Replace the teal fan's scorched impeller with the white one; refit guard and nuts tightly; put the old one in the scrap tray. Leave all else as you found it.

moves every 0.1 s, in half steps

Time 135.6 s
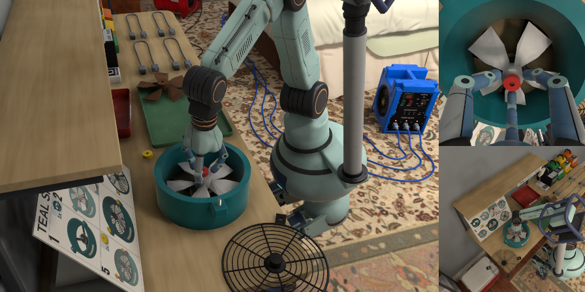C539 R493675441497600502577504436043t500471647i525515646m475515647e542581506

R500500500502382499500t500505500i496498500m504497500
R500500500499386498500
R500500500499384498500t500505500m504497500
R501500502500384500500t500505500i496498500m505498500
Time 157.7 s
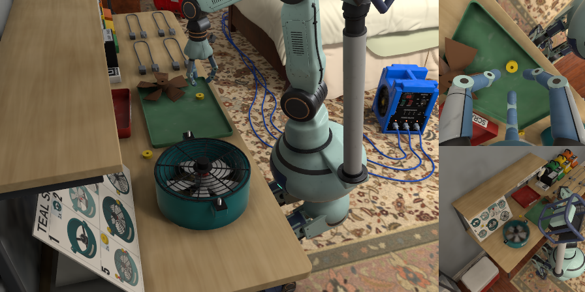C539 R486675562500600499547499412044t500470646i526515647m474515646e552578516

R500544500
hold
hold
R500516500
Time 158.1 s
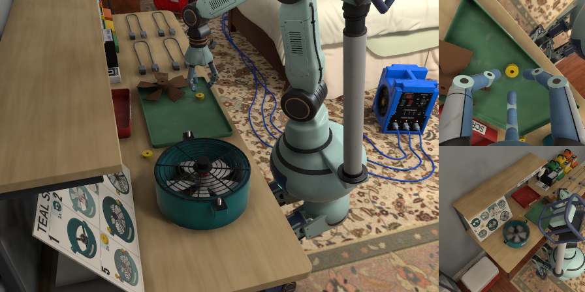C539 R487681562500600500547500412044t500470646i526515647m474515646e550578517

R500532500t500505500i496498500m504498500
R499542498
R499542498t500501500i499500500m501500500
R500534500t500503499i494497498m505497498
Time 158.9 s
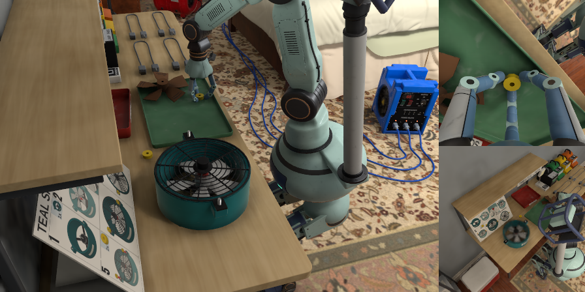C539 R487692561500600500547500412029t500478647i519511647m480511646e545579521

Rt500503499i495497498m504498499
Rt500507497i491495496m509495496
Rt500508497i490494496m510494496
hold
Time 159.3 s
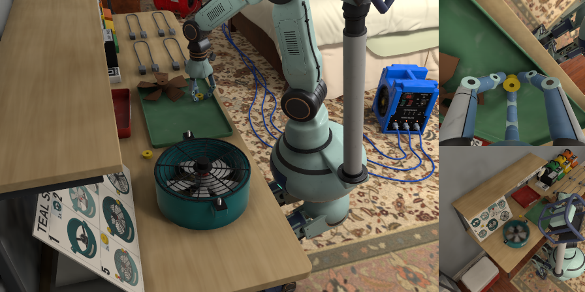C539 R487692561500600500547500412024t500480646i517509646m482510646e545579521

hold
R500472500t500504499i495498498m505497498
R500442500500498500500
R500412500500488500500
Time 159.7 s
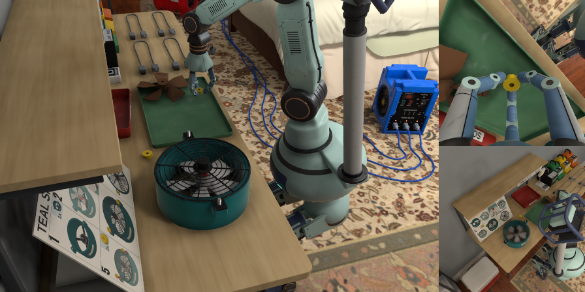C539 R487684561500600500549500413025t500479646i517509646m482510646e548578519

R500394496500476500500t500505498i493497497m506496497
R499386475500462500500t500506498i492496497m507496497
R498394450501454497500t500507497i491496496m508495496
R497424420501450497500
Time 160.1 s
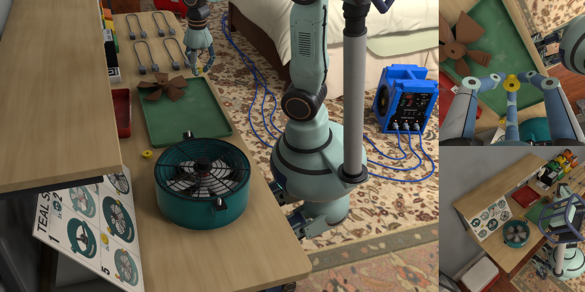C539 R486661554500600501572501430024t500480646i517509646m482510646e559577513

R493454395499448498500
R493478379497446499500
R493492374497444499500
R495500373497444499500
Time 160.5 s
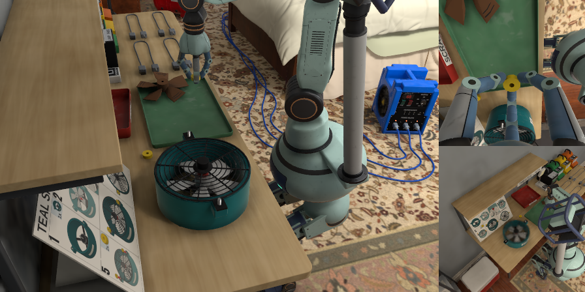C539 R485656528500600501594501465024t500480646i517510646m482510646e569576514

R494502371497444499500
R493502370497444499500
R494502371497446499500
R495502373497448499500
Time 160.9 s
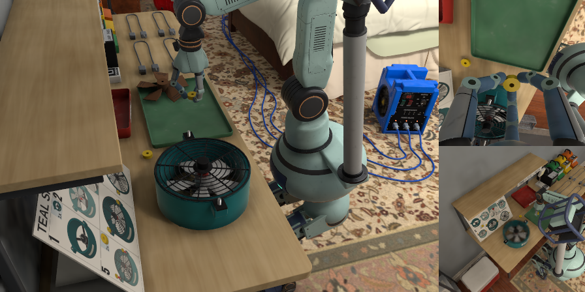C539 R484656503500600502600500500024t500480646i517510646m482510646e567576521

R496502375497450499500
R494504380496456500500
R493508395496466500500
R497518425497482499500
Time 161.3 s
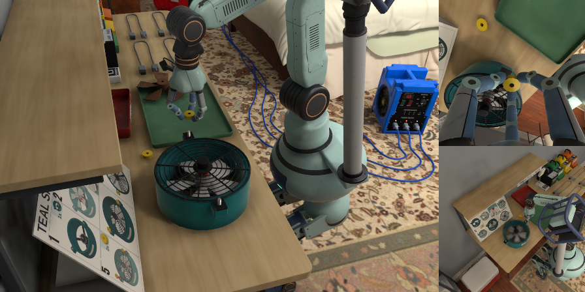C539 R483657479499600501595500531024t500480646i517510646m482510646e557576521

R498526457497494499500
R499520479
hold
hold
hold
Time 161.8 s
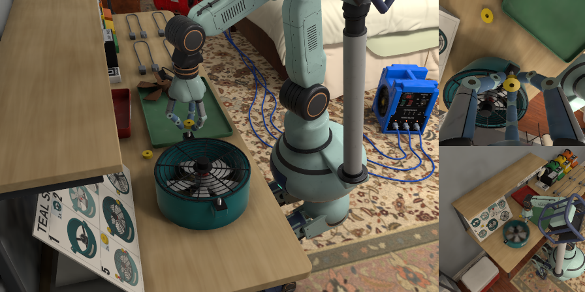C539 R483660473500600500594500534024t500480646i517510646m482510646e554577519

R499504498
R498508501
R498510501
R498512501
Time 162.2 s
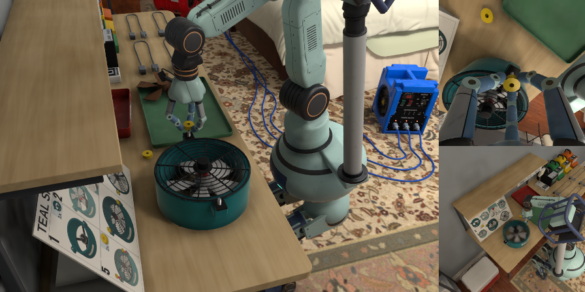C539 R482662473500600500594500534024t500480646i517510646m482510646e553577519

R500510500
R500510500
R500508500
R500510500
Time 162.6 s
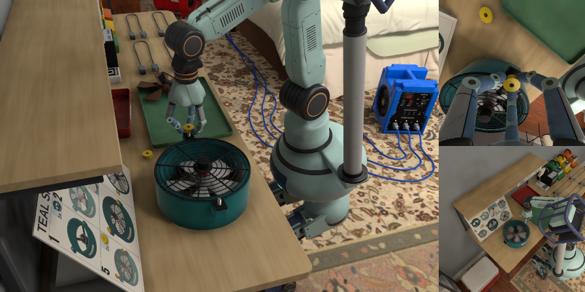C539 R482664473500600500594500534024t500480646i517510646m482510646e553577519

R500508500
R500508500
R500510500m509495496
R500510500
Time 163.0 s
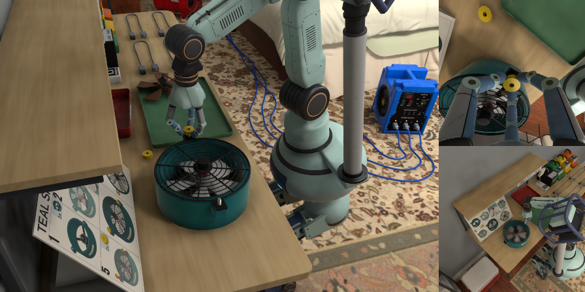C539 R482666473500600500594500534024t500480646i517510646m482510646e552577518

R500508500
R500508500
hold
R500498500
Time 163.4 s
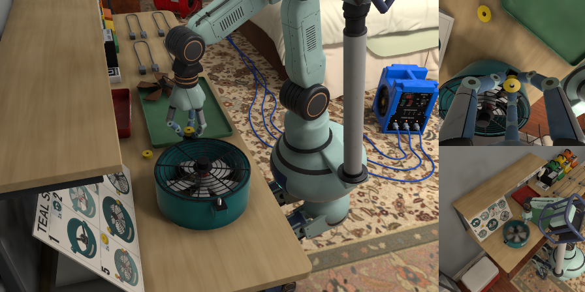C539 R482667473500600500594501534023t500480646i517510646m482510646e552577518

hold
hold
hold
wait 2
R500502500500548500500t500508496i488494494m512493494
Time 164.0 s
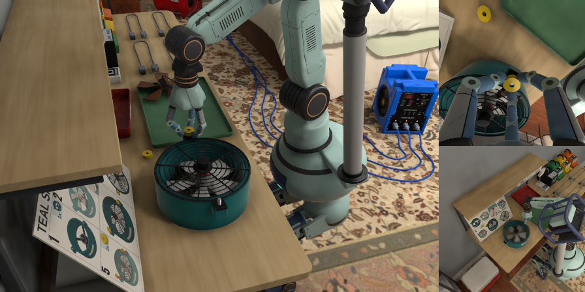C539 R482666473500600500594500534024t500480646i517510646m482510646e552577518

R500502500500598500500i487494494m513493494
R500502500500618500500
R502502499501620502500
R502502499501620502500
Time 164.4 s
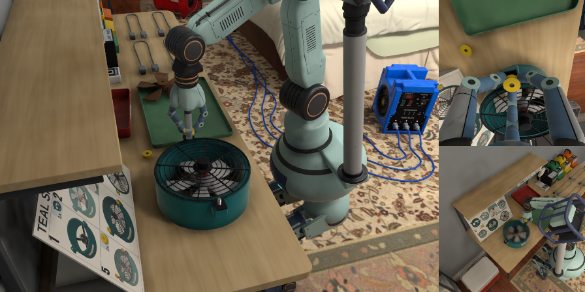C539 R483667473500600500590500456023t500481645i517509646m483511645e552577518

R502502499500618500500
R502502499498622501500
R502502499499622503500
R501502497500620500500
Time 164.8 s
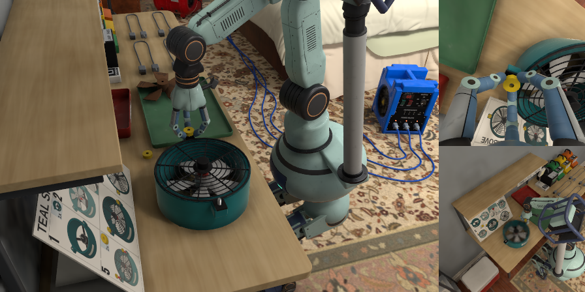C539 R483667473499600500511500401023t500480646i517509646m483510646e553577519

R499502498500618500500
R499502498500620500500i487496494m512492494
R501502497500620500500
R499502498500622500500
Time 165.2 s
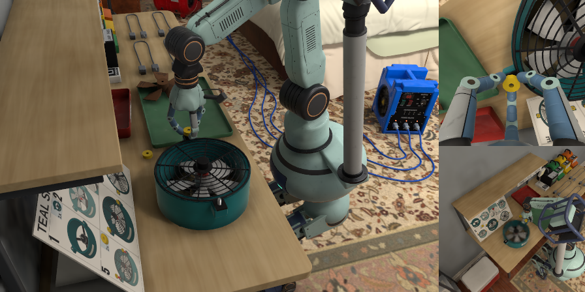C539 R483667473501600500429501429023t500480646i516509645m482510646e552577518

R499502498499620503500
R499502498499618503500
R499500498500620500500
R499500498500620500500
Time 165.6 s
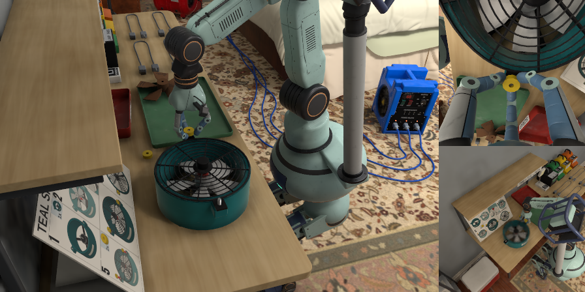C539 R483667473501600500401501511023t500480646i516509645m482510646e552578518

R499502498498620501500
R500502500499618503500
R500502500501620502500
R497502499500620500500
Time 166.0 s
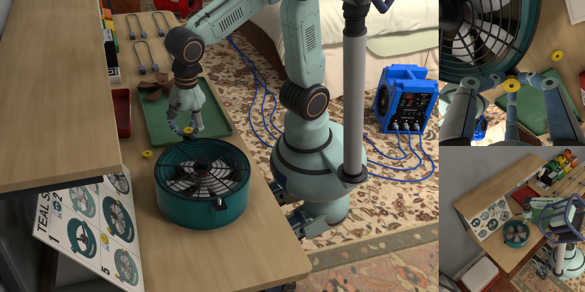C539 R483667473500600500437500578023t500480645i516509645m482510646e552578518

R498500501498618501500
R500500500499620503500
R500502500501618502500
R500502500500622500500
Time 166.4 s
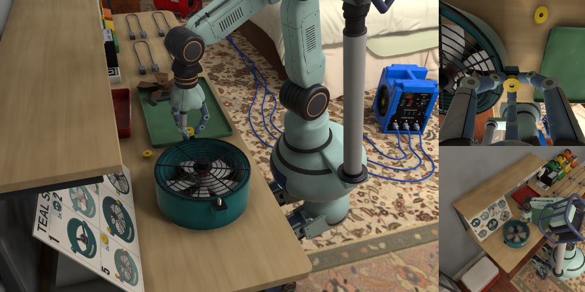C539 R482667473500600500531500595023t500480645i516509645m482510646e552577518

R500502500498612501500t500506498i490497496m510494495
R500502500501568502500t500502500i496499499m503498499
R500500500500520500500t500499500i501500500m499500500
R499498498500490500500t500497500i502502500m497501500
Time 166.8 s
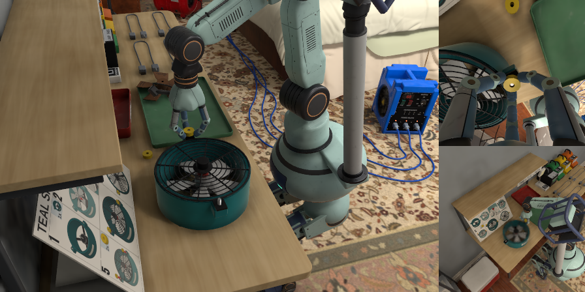C539 R482667473500600500567500574025t500480646i517510646m482511646e552577518

R502498499500470500500t500495500i504502500m495502500
R502498499500434500500t500492500i508504500m493504500
R500498500500402500500i507504500m495503500
R500500500500386500500t500496501m497502501
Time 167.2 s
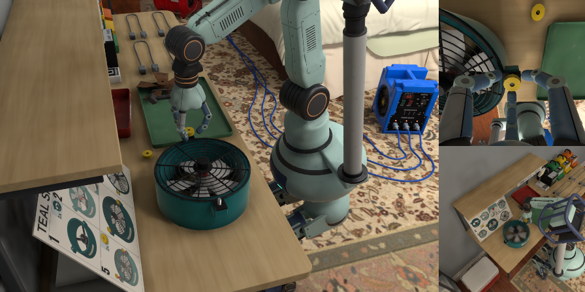C539 R483666473500600500517500599041t500471646i525514646m475514646e552577518

R500500500500382500500
R500500500501382497500i500500501
R500500500501386497500
R500500500500382500500
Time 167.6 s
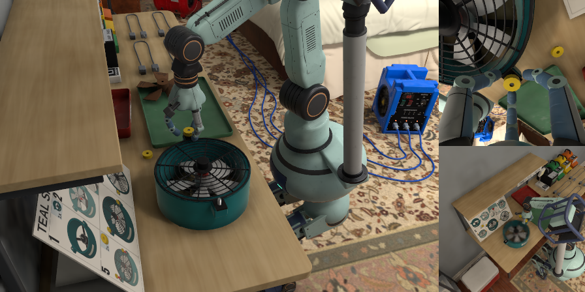C539 R483666473500600500434500576043t500471647i525515647m474515647e552577518

R500500500500384500500
R500500500501386497500
R500500500501384497500
R500500500500384500500
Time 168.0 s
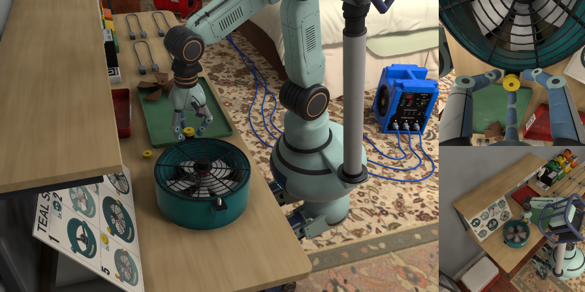C539 R483666473500600500400500498043t500471647i525515647m474515647e552577518

R500500500500386500500
R500500500499384498500
R500500500501384497500
R500500500502382499500
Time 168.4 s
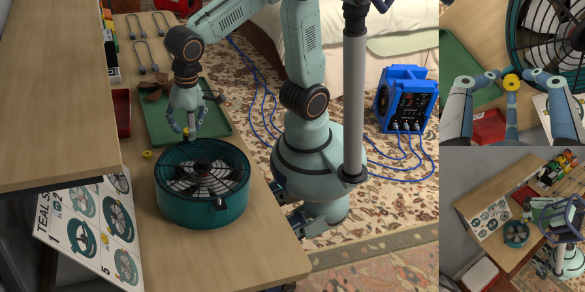C539 R483666473500600500437500422043t500471647i525515647m474515647e552577518

R500500500500382500500
R500500500499384498500
R500500500500386500500
R500500500500384500500
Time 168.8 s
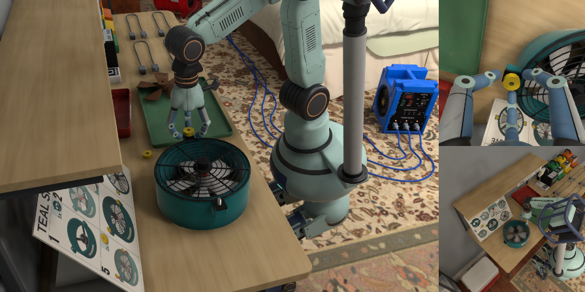C539 R483666473500600500518500402043t500471647i525515647m474515647e552577518

R500500500502384499500
R500500500502382499500
R500500500500384500500t500506500i495497500m505497500
R500500500500384500500
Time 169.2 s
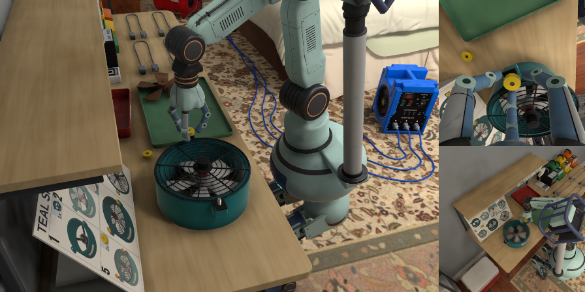C539 R483666473500600500587500451038t500474647i523513647m476514647e552577518

R500500500502386499500t500506500i495497500m505497500
R500500500501382497500t500506500i495497500m505497500
R500500500499392498500t500506500i495497500m505497500
R500500500500432500500t500506500i495497500m505497500
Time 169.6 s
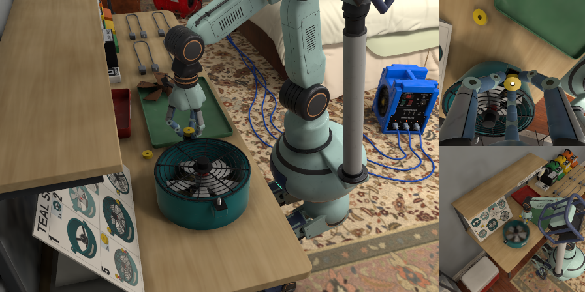C539 R483666473500600500596500529026t500480647i518511648m481510647e552577518

R500500500500476500500t500500499i499499499m505497499
Rt500505498i494496497m506498497
Rt500509496i489492494m511495495
R500500500500510500500t500512495i485490492m514494493
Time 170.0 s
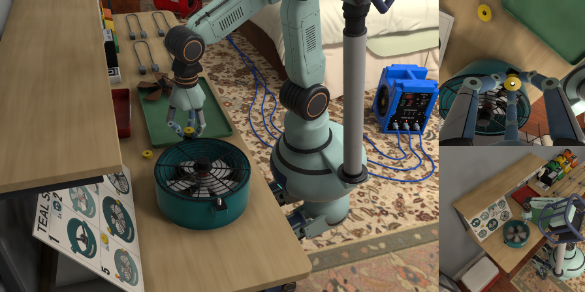C539 R483666473500600500594500533024t500481647i518511647m483509647e552577518

R501500502500550500500t500515493i481487489m519491490
R501500502501594502500t500515492i480487488m519491489
R501500502501614502500t500517492i478487487m520490488
R501500502498620501500t500518490i476486485m522489486
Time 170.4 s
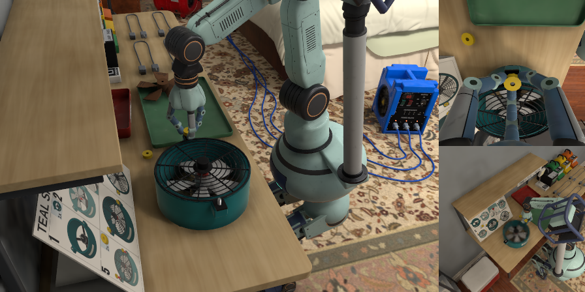C539 R482667473500600500594500466022t500482646i518510647m484509646e552577518

R501498502498618501500t500520490i473485483m524487485
R502498499500620500500t500521489i472484482m525487484
R502498499500620500500
R502498499500620500500
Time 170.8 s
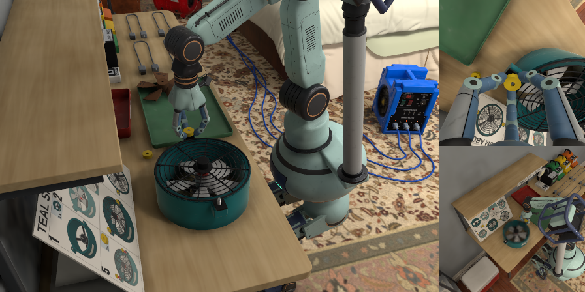C539 R482667473500600500532500405022t500482646i517510647m484508646e552577518

R502498499500620500500
R502498499501618502500
R502498499501618502500
R501498497498622501500
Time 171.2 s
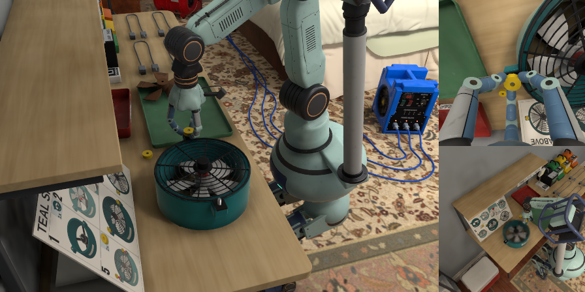C539 R483667473500600501447501415022t500482646i517510647m484508646e552577518

R501498497498620501500
R501498497499620503500
R501498497501618502500i473484482m526489484
R500498496498618501500
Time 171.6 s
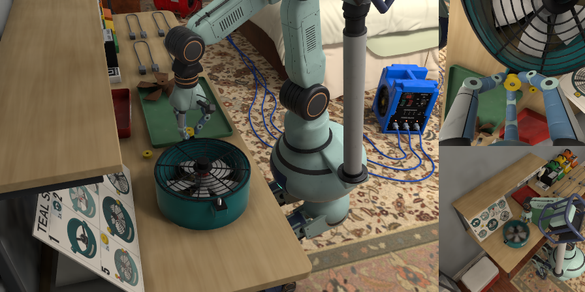C539 R483667473500600500402500478022t500482646i517510647m484508646e552577518

R498498497498618501500
R498498497499620503500
R498498497501620502500
R498498497500620500500
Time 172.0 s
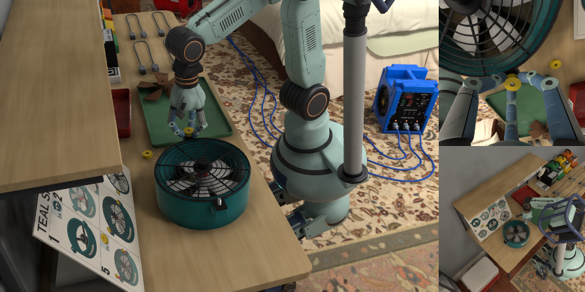C539 R483667473500600500422500562022t500482646i517510647m484508646e552577518

R497498499498618501500
R497498499499618503500
R497498499501622502500
R497498499501620502500
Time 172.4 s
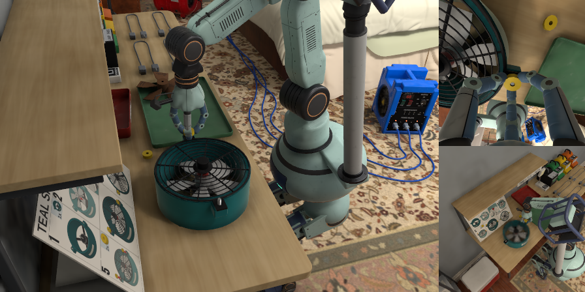C539 R483667473500600500510500599022t500482646i517510647m484509646e552577518

R497498499501620502500
R498498501499612503500t500516492i479487487m521491488
R498498501500568500500t500506498i492495497m507497497
R498498501500520500500t500499500i501500500m499500500
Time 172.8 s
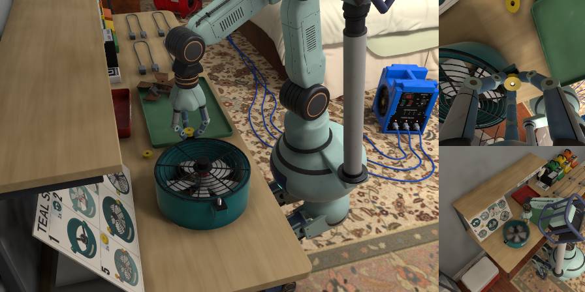C539 R483667473500600500567500575022t500481646i518510647m484509646e552577518

R498500501500490500500t500497500i502502500m497501500
R501500502500470500500t500495500i504502500m496502500
R500500500500434500500t500490499i508504499m492506499
R500500500500400500500t500491500m492506500
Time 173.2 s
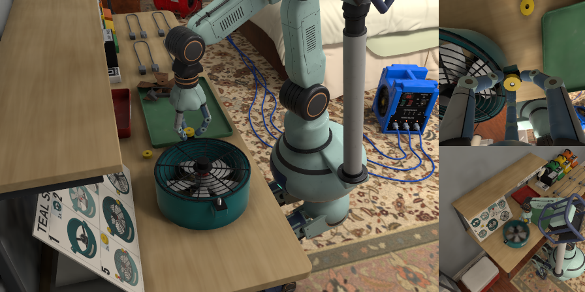C539 R483667473500600500537500593037t500473646i523513647m477512646e552577518

R500500500500386500500t500495500i504502500m495504500
R500500500501384497500m499501500
R500500500501386497500
R498500501500384500500
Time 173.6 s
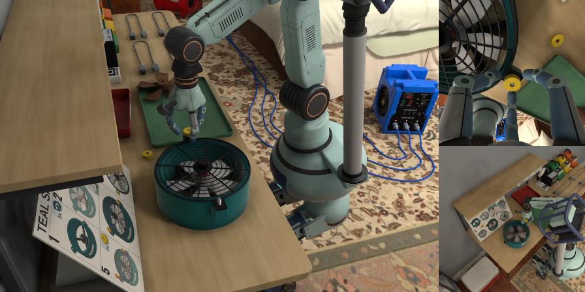C539 R483667473500600500453500588043t500470647i526515647m474515646e552577518

R500500500500382500500
R500500500499384498500
R500500500501384497500
R500500500502384499500
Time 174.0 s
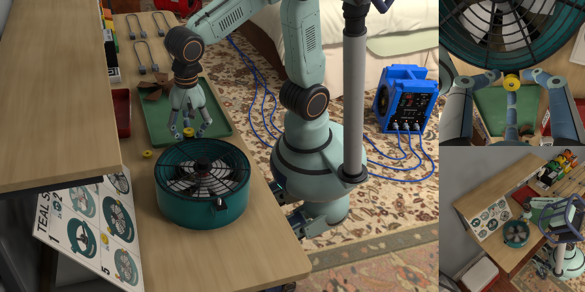C539 R483667473500600500402500521043t500471647i526515647m474515646e552577518

R500500500500382500500
R500500500499382498500
R500500500499386498500
R500500500502384499500
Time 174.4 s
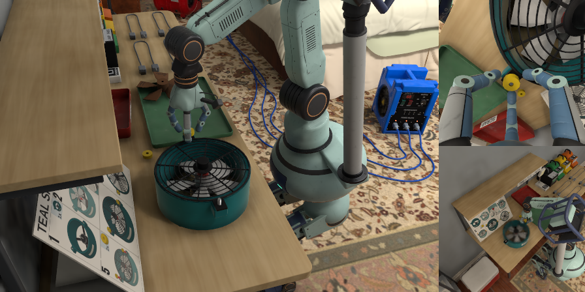C539 R483667473500600500421500439043t500471647i526515647m474515646e552577518

R500500500502382499500
R500500500500384500500
R500500500499384498500
R500500500502382499500
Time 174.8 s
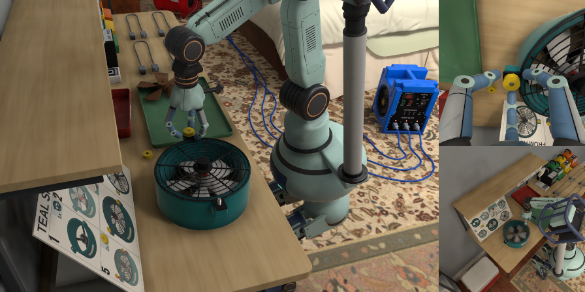C539 R483667473500600500497500400043t500471647i526515647m474515646e552577518

R500500500502384499500
R500500500499384498500
R500500500499384498500
R500500500500386500500t500505500i495497500m504498500
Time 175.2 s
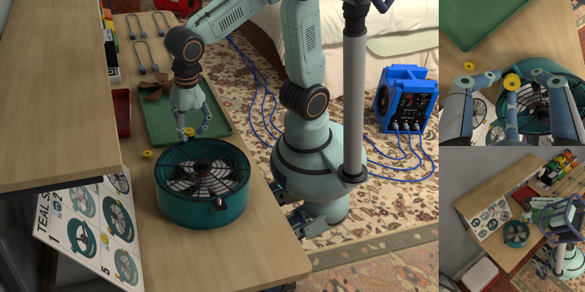C539 R483667473500600500574500433043t500471647i526515647m474515646e552577518

R500500500500384500500
R500500500500382500500t500505500i495497499
R500500500500384500500t500505500i495497499m504498500
R500500500500390500500t500505500i495497500m504498500
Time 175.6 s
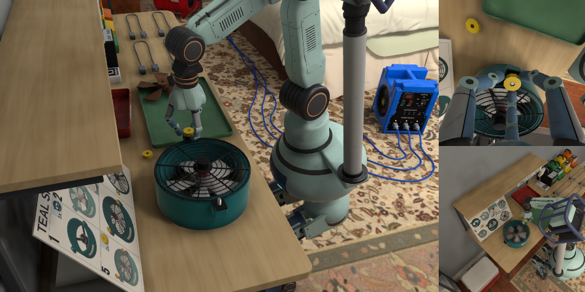C539 R483667473500600500599500514030t500477647i520511646m479512646e552577518

R500500500500432500500t500505500
R500500500500476500500t500505500i501500500m504498500
Rt500500499m504498500
Rt500499499m504498500
